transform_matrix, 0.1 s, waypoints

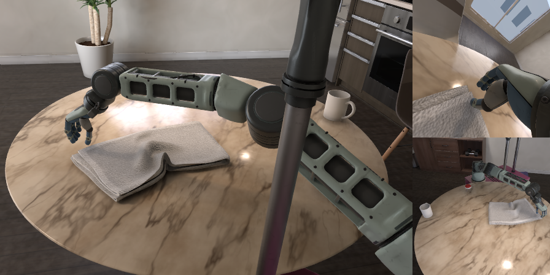R 279 860 798, 0 0 -100, -30 95 0, 28, tips 13 19 104, 17 59 106, 4 60 105, -10 60 102, -23 62 92. Camera -310 122 1337, 75 43 -50, 52 -85 5
matrix: -0.954 -0.300 0.003 0.279 -0.300 0.954 0.001 0.860 -0.003 0.000 -1.000 0.798; gripper: 0.028; thumb: 0.013 0.019 0.104; index: 0.017 0.059 0.106; middle: 0.004 0.060 0.105; ring: -0.010 0.060 0.102; little: -0.023 0.062 0.092

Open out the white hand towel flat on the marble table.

matrix: -0.952 -0.305 0.003 0.275 -0.305 0.952 0.002 0.863 -0.004 0.001 -1.000 0.799
